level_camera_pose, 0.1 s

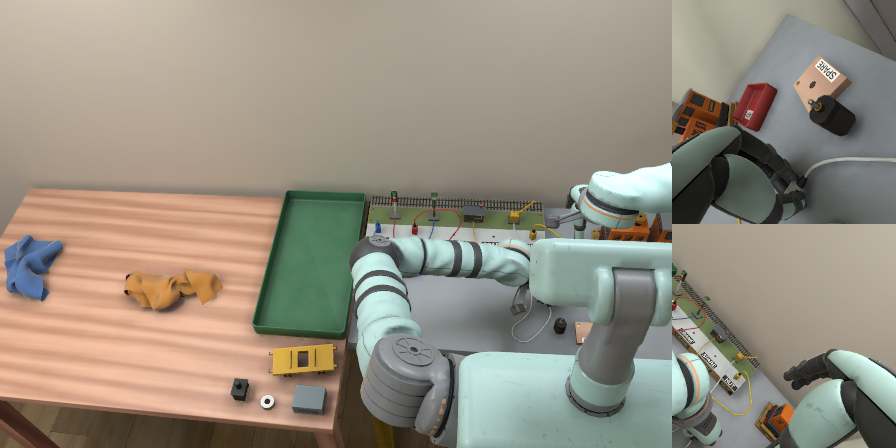R 317 909 718, 0 100 0, 11 0 99, 81, tips 13 -10 103, 18 89 104, 3 90 105. L 323 1224 770, -1 99 16, -100 0 -8, 7, tips 13 -30 104, 17 -50 105, 4 -49 105. Camera 1236, -8 77 64, 99 11 0
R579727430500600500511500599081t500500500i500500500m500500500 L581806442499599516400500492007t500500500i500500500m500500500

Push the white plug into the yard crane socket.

L581806442498599516400500492000t501486495i500510496m500505497
